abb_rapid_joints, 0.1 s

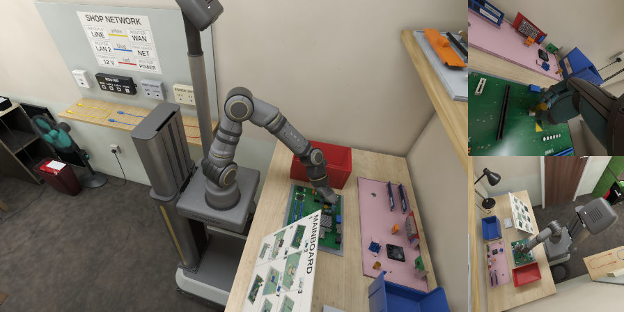R joints -65 13 -50 125 -41 29 87, 457 44 68, 0 0 -100, 81 -59 0, 10, tips 12 27 105, 20 50 105, 6 50 105. Torso joints 534. Base. Camera 313 -545 839, -25 68 -69, 95 32 -3
MoveAbsJ [-64.5,13.0,-49.9,125.4,-41.4,29.5,87.3], vmax, fine, tool0;
g_MoveTo 10.2;
Set_thumb [11.8,27.3,104.5];
Set_index [20.1,50.1,105.2];
Set_middle [5.5,50.1,105.0];
Set_torso [533.5];
Set_base [0.0,0.0,0.0];

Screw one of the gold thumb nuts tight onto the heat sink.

MoveAbsJ [-64.0,25.9,-48.9,112.1,-23.2,50.1,101.5], vmax, fine, tool0;
g_MoveTo 0.0;
Set_thumb [14.9,44.0,98.7];
Set_index [19.1,42.5,102.5];
Set_middle [5.4,43.8,102.2];
